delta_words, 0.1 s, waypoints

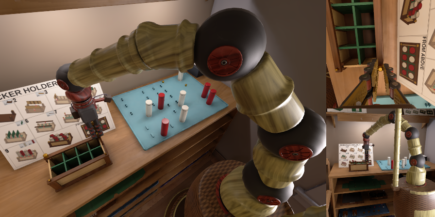R -245 552 376, 0 100 1, -54 -1 84, 11. Base. Camera 1458, 5 72 69, 100 -7 0

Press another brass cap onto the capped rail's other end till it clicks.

R tipaway 0 open 12 B500499500
